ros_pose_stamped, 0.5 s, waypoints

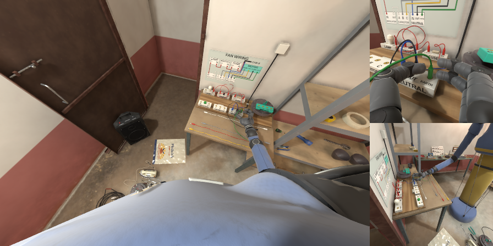R 772 -582 855, 99 -8 -10, -8 -100 2, 22, tips 0 -23 159, 15 21 160, -15 21 160. Base. Camera 123 -14 1734, 53 -4 -84, -8 -100 0
pose: {position: {x: 0.7721, y: -0.5822, z: 0.8553}, orientation: {x: 0.740, y: -0.022, z: 0.671, w: 0.035}}
gripper: {position: 0.0215}
thumb: {thumb_x: 0.0000, thumb_y: -0.0228, thumb_z: 0.1587}
index: {index_x: 0.0152, index_y: 0.0212, index_z: 0.1598}
middle: {middle_x: -0.0152, middle_y: 0.0213, middle_z: 0.1598}
base: {forward: 0.0000, left: 0.0000, turn_left: 0.000}

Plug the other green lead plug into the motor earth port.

pose: {position: {x: 0.6483, y: -0.5921, z: 0.9226}, orientation: {x: 0.841, y: -0.040, z: 0.484, w: 0.240}}
gripper: {position: 0.0209}
index: {index_x: 0.0152, index_y: 0.0205, index_z: 0.1598}
middle: {middle_x: -0.0152, middle_y: 0.0212, middle_z: 0.1597}
